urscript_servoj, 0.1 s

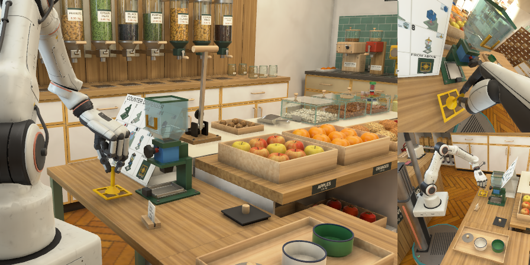R joints -41 28 102 -62 77 104, 549 252 105, 0 0 -100, 47 -88 0, 0, tips 21 51 176, 23 80 179, 9 62 97, -14 57 87, -30 57 78. Torso joints 469. Base. Camera -333 -707 515, 79 57 -23, 58 -81 1
servoj([-0.7216, 0.4926, 1.7809, -1.0782, 1.3495, 1.8122])
rq_move(255)
set_thumb([0.021, 0.051, 0.176])
set_index([0.023, 0.080, 0.179])
set_middle([0.009, 0.062, 0.097])
set_ring([-0.014, 0.057, 0.087])
set_little([-0.030, 0.057, 0.078])
set_torso([0.469])
set_base([0.000, 0.000, 0.0000])

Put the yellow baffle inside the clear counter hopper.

servoj([-0.7272, 0.4204, 1.7749, -1.0741, 1.4259, 1.7296])
set_thumb([0.022, 0.067, 0.171])
set_index([0.026, 0.064, 0.173])
set_middle([0.009, 0.062, 0.093])
set_ring([-0.014, 0.058, 0.083])
set_little([-0.030, 0.058, 0.075])
